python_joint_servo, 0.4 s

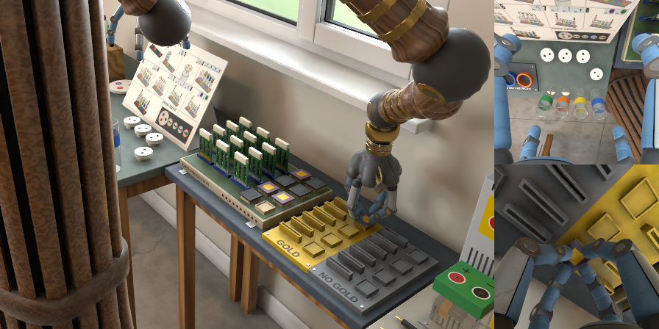R joints 65 56 -120 81 55 -60 -36, 569 -382 18, 0 0 -100, 31 95 0, 20, tips 0 -22 176, 25 0 178, 0 18 174, -24 0 178. L joints -47 43 84 111 -44 -107 67, 597 346 297, 3 2 -100, 49 -87 0, 195, tips 0 110 179, 110 0 179, 0 -110 179, -110 0 179. Torso joints 592. Base. Camera -545 -709 791, 74 45 -50, 55 -84 5
right.servo_j([1.134, 0.974, -2.103, 1.413, 0.963, -1.046, -0.634])
right.gripper.move(0.020)
right.move_thumb(0.000, -0.022, 0.176)
right.move_index(0.025, 0.000, 0.178)
right.move_middle(0.000, 0.018, 0.174)
right.move_ring(-0.024, 0.000, 0.178)
left.servo_j([-0.827, 0.743, 1.462, 1.929, -0.774, -1.871, 1.168])
left.gripper.move(0.195)
left.move_thumb(0.000, 0.110, 0.179)
left.move_index(0.110, 0.000, 0.179)
left.move_middle(0.000, -0.110, 0.179)
left.move_ring(-0.110, 0.000, 0.179)
torso.move(0.592)
base.move(0.000, 0.000, 0.000)

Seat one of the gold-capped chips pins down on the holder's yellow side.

right.servo_j([1.132, 0.971, -2.101, 1.413, 0.963, -1.042, -0.634])
right.gripper.move(0.022)
right.move_thumb(0.000, -0.023, 0.176)
right.move_index(0.017, 0.000, 0.174)
right.move_middle(0.000, 0.019, 0.174)
right.move_ring(-0.018, 0.000, 0.175)
left.servo_j([-0.826, 0.743, 1.462, 1.930, -0.774, -1.872, 1.167])
